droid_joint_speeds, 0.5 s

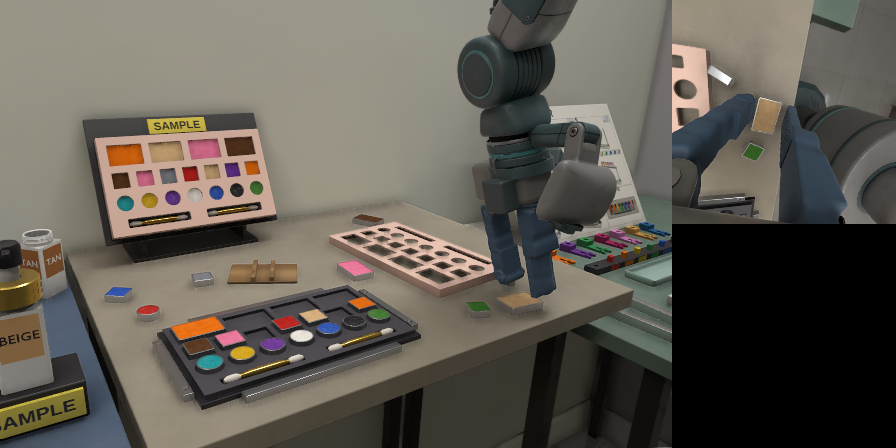R joints 46 14 128 -19 46 -91, 248 -305 37, -25 -7 -96, -84 52 18, 37. Torso joints 121. Base. Camera 132 315 291, 51 -80 -31, -84 -55 2

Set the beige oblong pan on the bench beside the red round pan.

[0.01, 0.03, 0.00, -0.01, -0.03, 0.00, 0.59, 0.000, 0.000, 0.000, 0.000]
